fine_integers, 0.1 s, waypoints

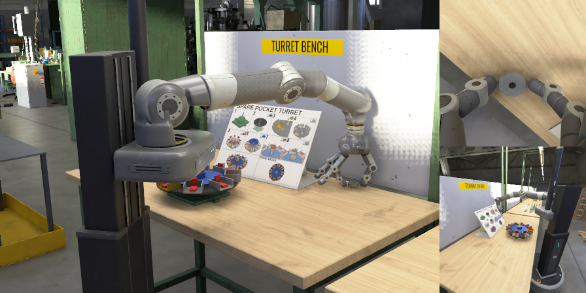R 554 580 885, 0 0 -100, -98 -19 0, 45, tips 0 -36 176, 30 119 162, 0 33 178, -30 125 157. Base. Camera 547 -1275 1450, -25 94 -23, 97 25 -3
55408,58013,88502,24217,-20004,36,4530,0,-3570,17572,3034,11870,16219,0,3289,17759,-3035,12451,15680,0,0,0

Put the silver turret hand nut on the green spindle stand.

55409,58042,88528,24240,-20065,11,3646,0,-3070,17572,3034,12425,15659,0,2889,17759,-3034,12460,15601,8,0,7
